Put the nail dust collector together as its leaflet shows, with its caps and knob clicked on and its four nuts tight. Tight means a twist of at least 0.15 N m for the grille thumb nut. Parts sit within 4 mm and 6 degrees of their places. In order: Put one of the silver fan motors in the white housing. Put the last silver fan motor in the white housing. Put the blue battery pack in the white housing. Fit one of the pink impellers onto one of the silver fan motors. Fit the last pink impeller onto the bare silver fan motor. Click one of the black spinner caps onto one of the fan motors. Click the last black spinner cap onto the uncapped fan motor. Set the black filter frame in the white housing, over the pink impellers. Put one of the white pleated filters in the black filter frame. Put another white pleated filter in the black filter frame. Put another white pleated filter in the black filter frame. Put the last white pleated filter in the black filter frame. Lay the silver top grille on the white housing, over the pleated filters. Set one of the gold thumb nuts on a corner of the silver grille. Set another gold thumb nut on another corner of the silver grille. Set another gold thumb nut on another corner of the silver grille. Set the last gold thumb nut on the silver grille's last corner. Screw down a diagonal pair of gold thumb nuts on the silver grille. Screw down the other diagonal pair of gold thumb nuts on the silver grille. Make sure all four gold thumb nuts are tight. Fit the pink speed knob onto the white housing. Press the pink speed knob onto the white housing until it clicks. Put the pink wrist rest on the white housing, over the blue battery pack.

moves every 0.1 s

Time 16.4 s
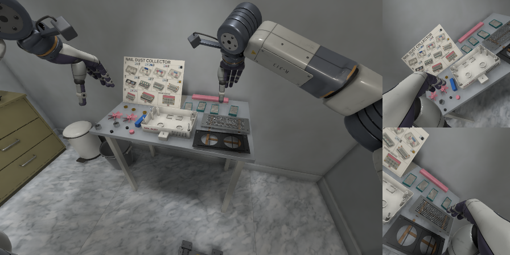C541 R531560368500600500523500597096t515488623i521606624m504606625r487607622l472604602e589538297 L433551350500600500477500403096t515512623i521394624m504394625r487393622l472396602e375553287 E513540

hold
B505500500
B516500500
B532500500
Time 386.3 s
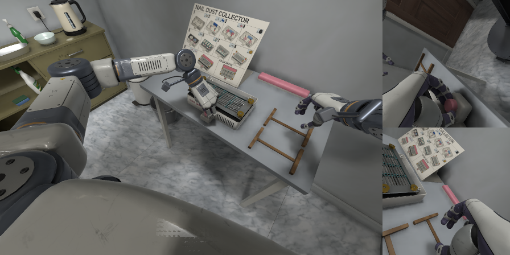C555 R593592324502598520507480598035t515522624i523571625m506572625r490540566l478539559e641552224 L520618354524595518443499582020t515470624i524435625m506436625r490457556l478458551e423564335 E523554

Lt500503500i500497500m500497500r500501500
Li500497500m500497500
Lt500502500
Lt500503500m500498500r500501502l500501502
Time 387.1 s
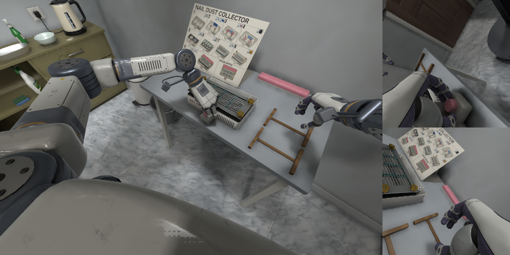C555 R593592324502598520507480598035t515522624i523571625m506572625r490540566l478539559e641552224 L520618354524595518443499582029t515475624i524431625m506431625r490460562l478460556e423564335 E523554

L500496500r500500502l500500502
L500492500500500501500r500500502e502493502
L501490499499500502500r500500502e502492502
L503491497497500503500l500500501e508493504
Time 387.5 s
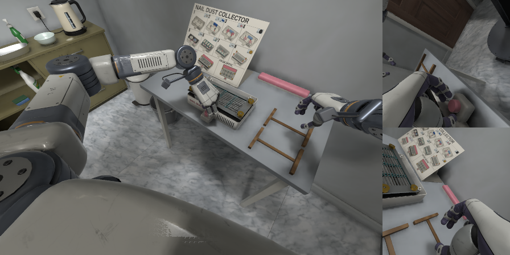C555 R593592324502598520507480598035t515522624i523571625m506572625r490540566l478539559e641552224 L520615354523596517443498582030t515476624i524430625m506430625r490460565l478460558e424562336 E523554

L507494493493500508500
L511497490490500512500
L511500490491500513500l501501501
L508502492493500510500
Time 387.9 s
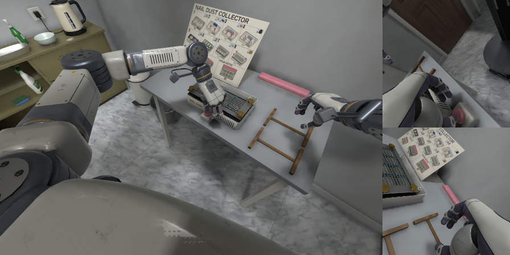C555 R593592324502598520507480598035t515522624i523571625m506572625r490540566l478539559e641552224 L523614350508599506443499582030t515476624i524430625m506430625r490460566l479461559e432560339 E523554

L504503496496500506500
L501504498
L500506500
L500507500
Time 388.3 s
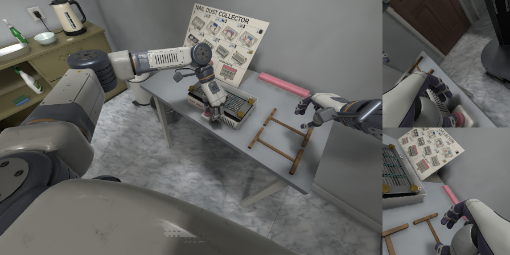C555 R593592324502598520507480598035t515522624i523571625m506572625r490540566l478539559e641552224 L524615349505600504443499582031t515476624i524430625m506430625r490460566l479461559e436561340 E523554

L500510500t500501501m500500501
L500513500
L500513500t500501501
hold
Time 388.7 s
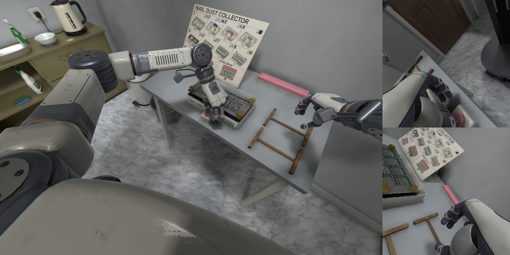C555 R593592324502598520507480598035t515522624i523571625m506572625r490540566l478539559e642552224 L524615350505600505443499582031t515476624i524430625m506430626r490460566l479461559e436561340 E523554

hold
L499508501t500501501
L499504500
L499500501498500499500
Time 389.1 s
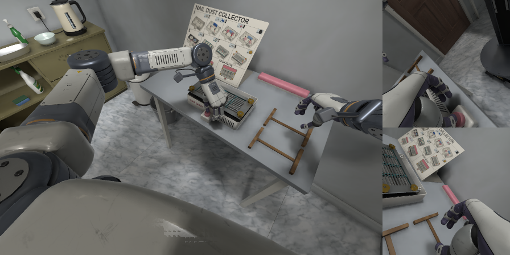C555 R593592324502598520507480598035t515522624i523571625m506572625r490540566l478539559e641552224 L524615349504600505443498582031t515476624i524430625m506430626r490460566l479461559e436561340 E523554

L499497501t501501501
L497496503501500496500e493497499
L495495505505500493500
L491498509508500489500
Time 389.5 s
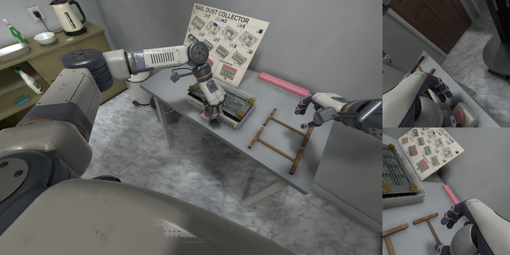C555 R593592324502598520507480598035t515522624i523571625m506572625r490540566l478539559e641552224 L523614350509599507443499582032t515477625i524430625m506430626r490460566l479461559e433560339 E523554

L489501511510500486500t500499499
L490505510509500489500
L494507506505500493500
L498509502502500497500
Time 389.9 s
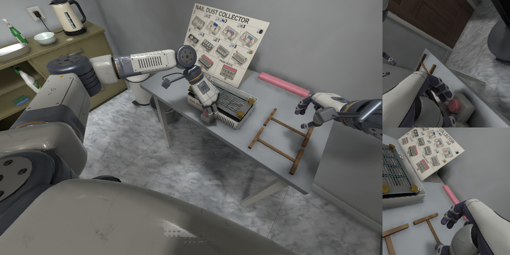C555 R593592324502598520507480598035t515522624i523571625m506572625r490540566l478539559e641552224 L520615354523596518443499582031t515476624i524430625m506430626r490460566l479461559e424562336 E523554

L500510500
L500507500
L500505500
hold
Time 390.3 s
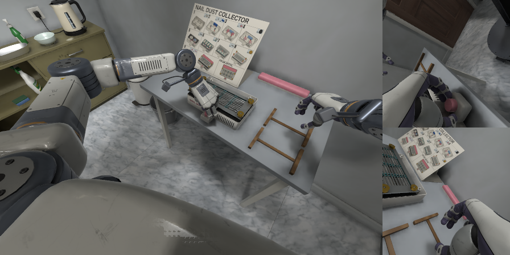C555 R593592324502598520507480598035t515522624i523571625m506572625r490540566l478539559e641552224 L520618354524595518443499582031t515476624i524430625m506430626r490460566l479461559e424564335 E523554

hold
Lt500495500i500505500m500506499
Lt500490500i500510500
Li500507500m500506500
Lt500497500i500501500m500504500
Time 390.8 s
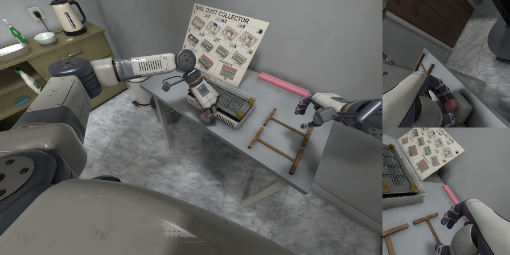C555 R593592324502598520507480598035t515522624i523571625m506572625r490540566l478539559e641552224 L520618354524595518443499582020t515470625i524435626m506436625r490460566l479461559e424564336 E523554

Lt500502500m500505500
Lt500495499i499505499m500502499
Lt500489497i499508498m500504498r500500498l500500498
Lt501484495i499510497m500505497r500500497
Lm500506497l501500497
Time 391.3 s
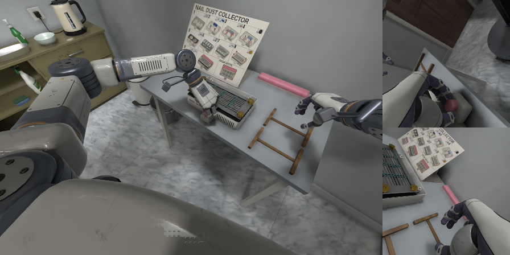C555 R593592324502598520507480598035t515522624i523571625m506572625r490540566l478539559e641552224 L520618354524595518443499582017t515468624i524435626m506437625r490460563l479461558e424564336 E523554

Lr500500497
Li498510497r500500497l501499497
hold
Lr500500497l500500498
Ll500500498
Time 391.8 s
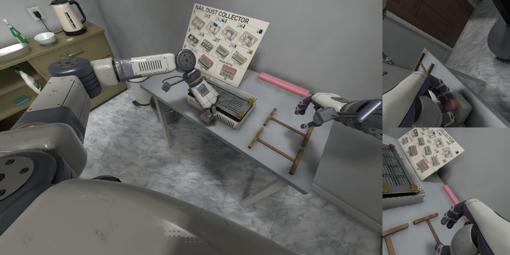C555 R593592324502598520507480598035t515522624i523571625m506572625r490540566l478539559e641552224 L520618354524595518443499582017t515468624i524435626m507437625r491460559l479460554e424564336 E523554

L500500501r500499497l500500498
L500499501
L500498501
Lt502487497r499499499l500499499
L500497500
hold
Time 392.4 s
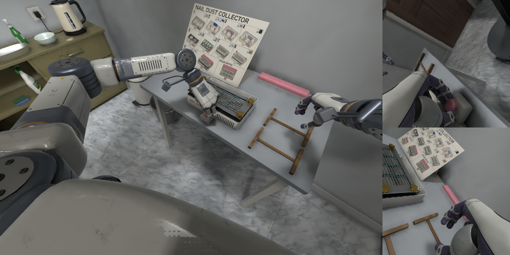C555 R593592324502598520507480598035t515522624i523571625m506572625r490540566l478539559e641552224 L520617354523596518443499582017t515468624i524435626m507437625r490458557l479459552e424564336 E523554

Lt502487496m499506498r500499499l500499499
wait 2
Lt501493498i499505499m500503499
Lt499500500i500501500m501499500l500501501
Lt500502500i500498500m501497500
Lt500504500i500496500m500495500
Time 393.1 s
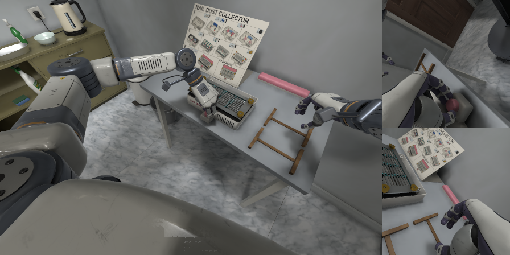C555 R593592324502598520507480598035t515522624i523571625m506572625r490540566l478539559e641552224 L520617354524595518443499582020t516470625i524433626m507436625r490458556l478459552e424564336 E523554

Lt500508500i500494499m500493500r500501502l501500502
Lt500506500i499496499m500496500r500503503l500500503
Li499499500m500498500r500502506l500501503
Lr500501504l501503503
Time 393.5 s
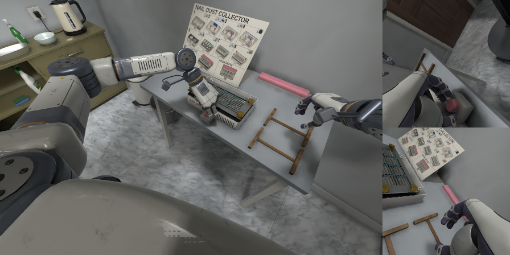C555 R593592324502598520507480598035t515522624i523571625m506572625r490540566l478539559e641552224 L520617354524595518443499582031t515476624i524429625m506431625r490460561l478460555e424563336 E523554

L500500500r500500503l501502503
Li500501500r500500502l501501503
L500499500r500500502
Lr500500502
Lr500500502l500500501
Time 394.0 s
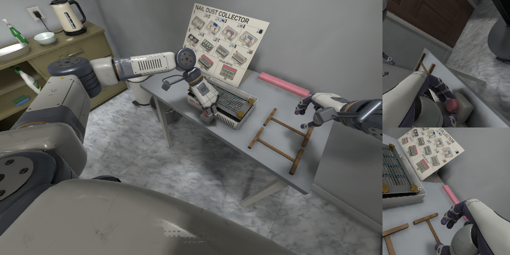C555 R593592324502598520507480598035t515522624i523571625m506572625r490540566l478539559e641552224 L520617354524595518443499582031t515476624i524430626m506431625r490460564l479462558e424563336 E523554

hold
Lr500500502l500499501
L500499500
L500492500
L500483500
L500473500e500486502
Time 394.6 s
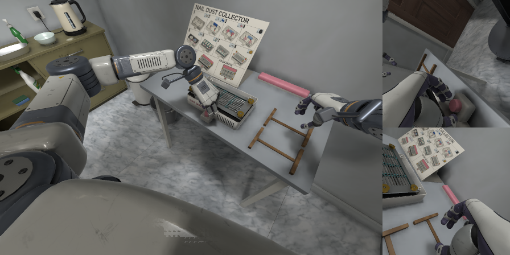C555 R593592324502598520507480598035t515522624i523571625m506572625r490540566l478539559e641552224 L520614354524595518443499582031t515476624i524430626m506431625r490460566l479461559e424562336 E523554

L500468500e499482502
L500470500e498484501
L499479500e500491501
L500489500
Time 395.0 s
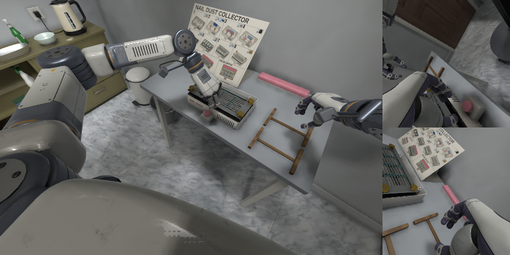C555 R593592324502598520507480598035t515522624i523571625m506572625r490540566l478539559e641552224 L520603354524595518443498582031t515476624i524430626m506431625r490460566l479461559e423556336 E523554

hold
hold
L500500500
hold
B500500502
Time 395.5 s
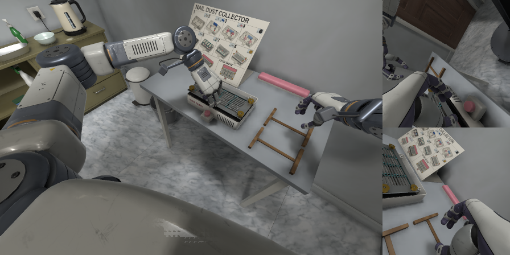C555 R593592324502598520507480598035t515522624i523571625m506572625r490540566l478539559e641552224 L520601354524595518443499582031t515476624i524430626m506431625r490460566l479461559e423556336 E523554

B500500510
B500500521
B500500533
B500500543
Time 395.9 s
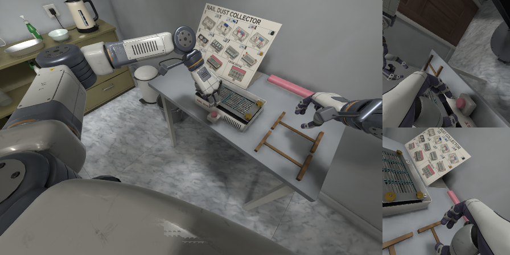C555 R593592324501598520507480598035t515522624i523571625m506572625r490540566l478539559e641552224 L520601354524595518443499582031t515476624i524430626m506430625r490460566l479461559e423556336 E523554

B500500553
B500500560
B500500568
B500500574
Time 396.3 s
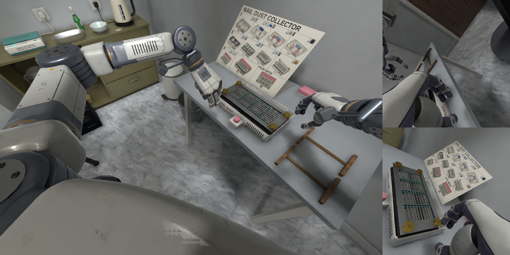C555 R593592324501598520507480598035t515522624i523571625m506572625r490540566l478539559e641552220 L520601354524595518443499582031t515476624i524430626m506430625r490460566l479461559e426556338 E523554

B500500578
B500500581
B500500582
B500500580
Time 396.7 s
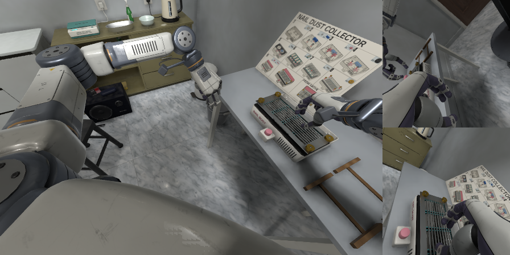C555 R593592324502598520507480598035t515522624i523571625m506572625r490540566l478539559e641552220 L520601354524595518443499582031t515476624i524430626m506430625r490460566l479461559e426556338 E523554

B500500576
B500500573
B500500566
B500500560
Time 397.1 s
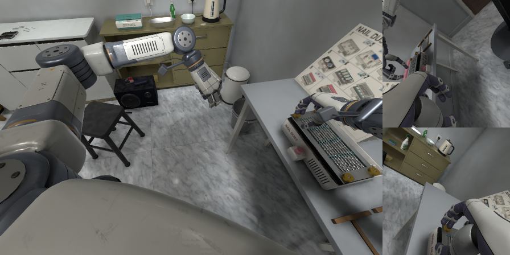C555 R593592324502598520507480598035t515522624i523571625m506572625r490540566l478539559e641552220 L520601354524595518443499582031t515476624i524430626m506430625r490460566l479461559e426556338 E523554

B500500551
B500500541
B500500531
B500500520
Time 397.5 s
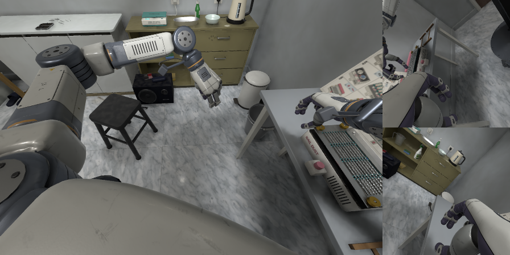C555 R593592324502598520507480598035t515522624i523571625m506572625r490540566l478539559e641552223 L520601354524595518443499582031t515476624i524430626m506430625r490460566l479461559e424556337 E523554

B500500509
hold
hold
hold
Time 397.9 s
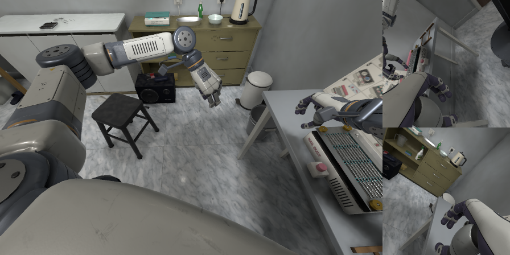C555 R593592324502598520507480598035t515522624i523571625m506572625r490540566l478539559e641552224 L520601354524595518443499582031t515476624i524430626m506430625r490460566l479461559e423556336 E523554

hold
E499500
E484500
E456500
E422500
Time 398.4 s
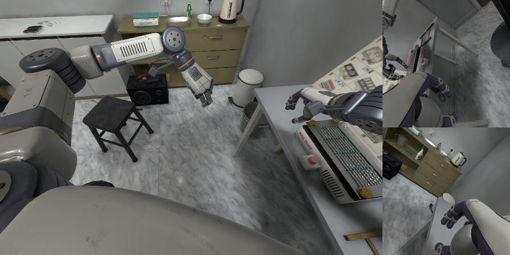C555 R583592332500598520498480598035t515522624i523571625m506572625r490540566l478539559e641552237 L508601355522595520435499576031t515476624i524430626m506430625r490460566l479461559e413556328 E517554

E395500
E382500
E389500
E414500
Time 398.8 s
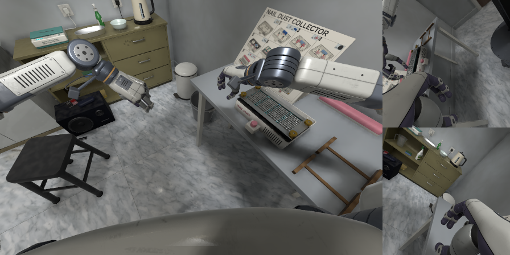C555 R528592357491598518453480586035t515522624i523571625m506572625r490540566l478539559e623552299 L450601344510595528408499538031t515476624i524430626m506430625r490460566l479461559e379556276 E490554

E448500
hold
hold
hold
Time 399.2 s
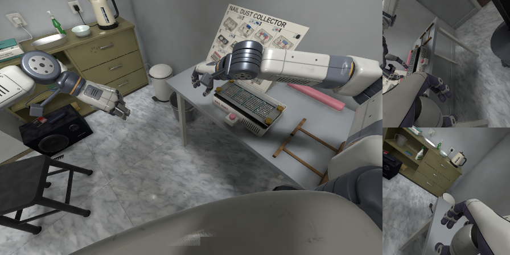C555 R512592359488598516443480580035t515522624i523571625m506572625r490540566l478539559e613552314 L437601336507595529404499526031t515476624i524430626m506430625r490460566l479461559e374556260 E483554

hold
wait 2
R510500502499503500500t500491500i500509500m500509500
R521500504498506500500t500479500i500521500m500521500
R536500508497510500500t501471500i500527501m500529500
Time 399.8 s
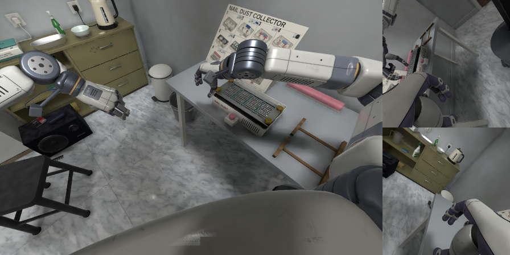C555 R517592360489598515447481583063t515508624i523586626m507586625r490540566l478539559e615552312 L436601336507595529403499526031t515476624i524430626m506430625r490460566l479461559e374556260 E483554

R546500510496513501500
R553500511495515501500t500488499
R556500512494516501500i500503499
R557499512494517500500
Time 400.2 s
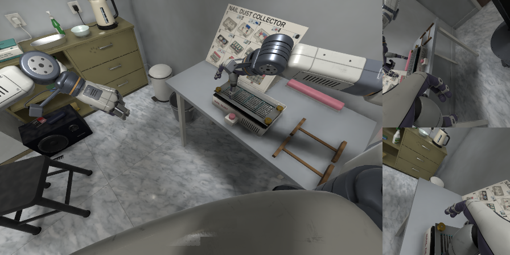C555 R538592365490599510465487593096t515491624i523601626m507602625r490540566l478539559e625552301 L436601336507595529403499526031t515476624i524430626m506430625r490460566l479461559e374556260 E483554

R557500512494517500500
R557500512494517500500
R558500513494517500500
R558500513494517500500
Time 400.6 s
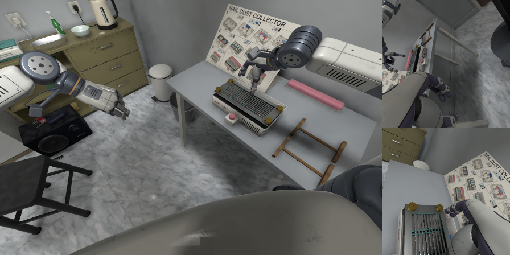C555 R558592369492600505485494599096t515491624i524602625m507602625r490540566l478539559e631551291 L436601336507595529403499526031t515476624i524430626m506430625r490460566l479461559e374556260 E483554

R557500512495517500500
R557500512495517500500
R557500512495516500500
R557500512494516501500
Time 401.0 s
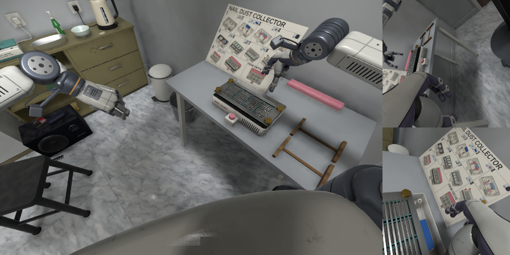C555 R583592374491600499511502599096t515491624i524602625m507602625r490540566l478539559e634550284 L436601336507595529403499526031t515476624i524430626m506430625r490460566l479461559e374556260 E483554

R557500512494517500500
R558500512494517500500
R558500513495517500500
R557500513495516500500
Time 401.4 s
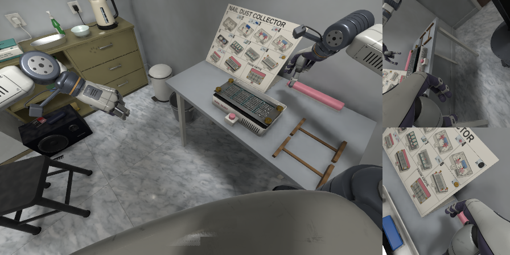C555 R606592379489599493533510594096t515491624i524602625m507602625r490540566l478539559e635550282 L436601336507595529403499526031t515476624i524430626m506430625r490460566l479461559e374556260 E483554

R557500512495516500500
R557501512494517500500
R557501512495517500500
R557504512495517500500e493499517
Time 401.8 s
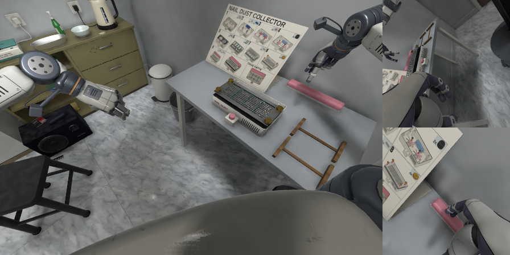C555 R629592383486598488553518583096t515491624i524602625m507602625r490540566l478539559e633550286 L436601336506595529403499526031t515476624i524430626m506430625r490460566l479461559e374556260 E483554

R556509511495516500500e491498519 Le499498500
R549515510495514500500
R541520509496512499500
R530525508497509499500
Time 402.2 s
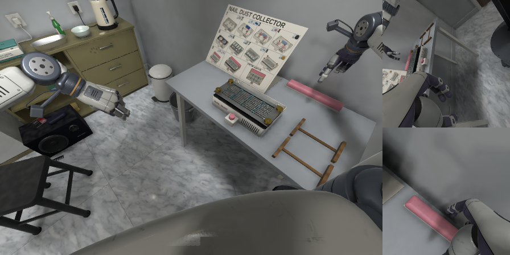C555 R645597386483597485566523572096t515491624i524602625m507602625r490540566l478539559e630551293 L436602336506595529403499526031t515476624i524430626m506430625r490460566l479461559e374556260 E483554

R523529506498507499500
R515532503499504499500
R510533502500502499500
R505529501
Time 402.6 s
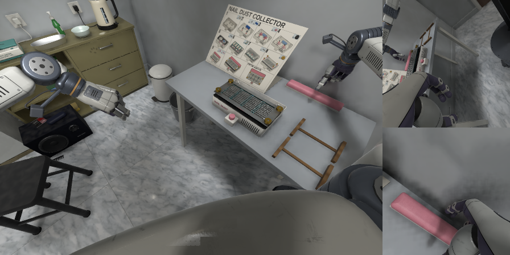C555 R653611388482597484571524566096t515491624i524602625m507602625r490540566l478539559e627553298 L436602336506595529403499526031t515476624i524430626m506430625r490460566l479461559e374556260 E483554

R502522501500501500500
R500512500
hold
hold
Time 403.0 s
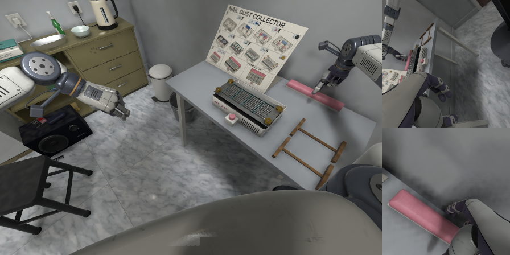C555 R653616388482597483571524566096t515491624i524602625m507602625r490540566l478539559e626555299 L436602336507595529403499526031t515476624i524430626m506430625r490460566l479461559e374556260 E483554

hold
R499508499
R499516499
R499521498
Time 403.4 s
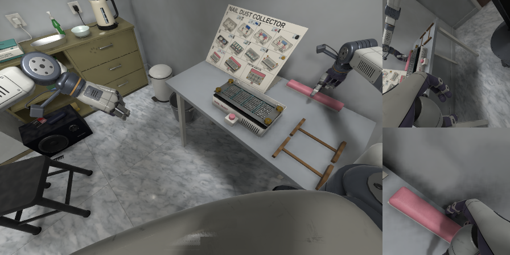C555 R653619388482597484571524566096t515491624i524602625m507602625r490540566l478539559e626556298 L436602336507595529403499526031t515476624i524430626m506430625r490460566l479461559e374556260 E483554

R500518499
R500511500
R500504500
R500501500
Rt500507500i500493500m500493500
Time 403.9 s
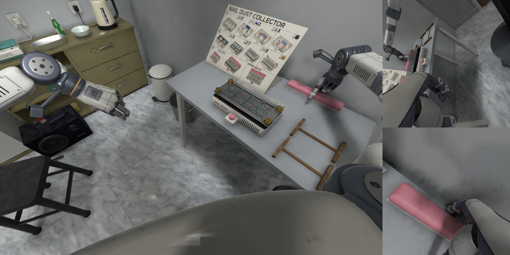C555 R653623388482597484571524566096t515491624i524602625m506603625r490540566l478539559e626557299 L436602336507595529403499526031t515476624i524430626m506430625r490460566l479461559e374556260 E483554

Rt500514500i500487500m500487500
Rt500513500i500488500m500487500
Rt500513500i500504500m500488500
Rt500502500i500500501m500501500
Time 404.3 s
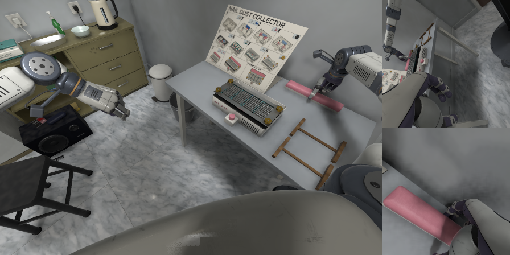C555 R653623388482597484571524566070t515506624i524592626m506589625r490540566l478539559e626557299 L436602336506595529403499526031t515476624i524430626m506430625r490460566l479461559e374556260 E483554

Rt500506501i500496500m500499500r500500498l501500499
Rt501515500i500485500m500494500r500500497l501500497
Rt501520498i499487499m500489499r500500497
Rt500499500i500502500m500496500r500500502l500500501
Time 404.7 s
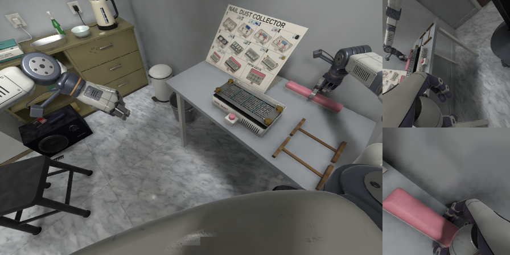C555 R653623388482597484571524566048t516520624i523583626m506583625r490540563l479539557e626557299 L436602336506595529403499526031t515476624i524430626m506430625r490460566l479461559e374556260 E483554

Ri500499500m500499500r500500502
Rt499488501i501500500r500500502
Rt500496500r500500501l500500501
Rt500506500i500496500m500494501
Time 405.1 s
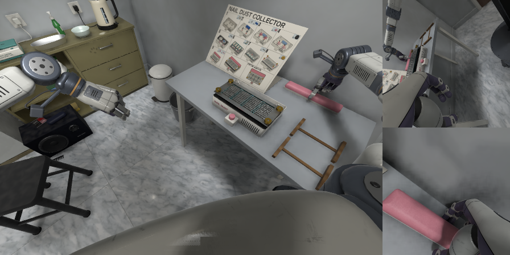C555 R653623388482597484571524566056t515511625i524583626m506582625r490540566l479539559e626557299 L436602336507595529403499526031t515476624i524430626m506430625r490460566l479461559e374556260 E483554

Rt500512500i500488500m500488500
Rt500512500i500488500m500501500
Rt500500499i500499499m500499499
Rt501506498i499500499m500497498r500500499l500500499
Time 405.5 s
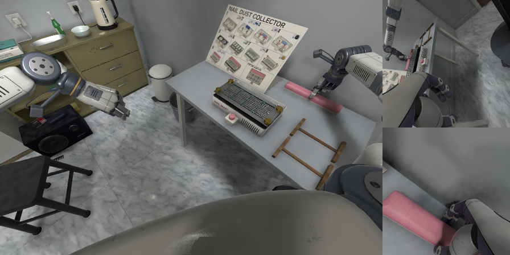C555 R653623388482597484571524566043t515519625i524575626m507578626r490540566l479539560e626557299 L436602336507595529403499526031t515476624i524430626m506430625r490460566l479461559e374556260 E483554

Rt501514497i499495499m500491498r500500497l501500497
Rt501518496i499492499m499490498
Ri499492499r500500497l501501497
Rt501519496i499490498m500489498r500500497l501500497
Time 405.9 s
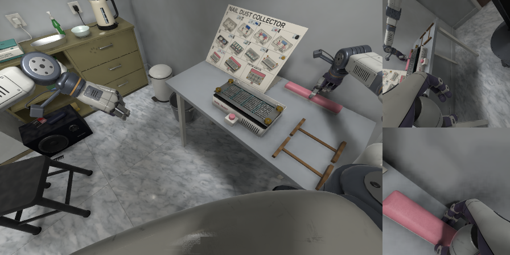C555 R653623388482597484571524566040t515521624i523575625m506575625r490540563l479539557e626557299 L436602336507595529403499526031t515476624i524430626m506430625r490460566l479461559e374556260 E483554

Rm500489498r500500497l500500498
Rr500500497l500500498
Rr500500497l500500498
R500495500
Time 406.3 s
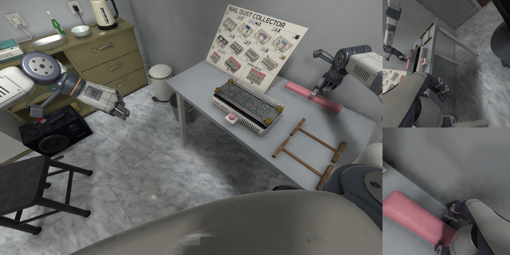C555 R653623388482597484571524566039t515521624i523575625m506575625r491540559l479540554e626557299 L436602336507595529403499526031t515476624i524430626m506430625r490460566l479461559e374556260 E483554

R500486500r500501498l500501498
R499471500
R498457498
R492450494r499501499l500501499
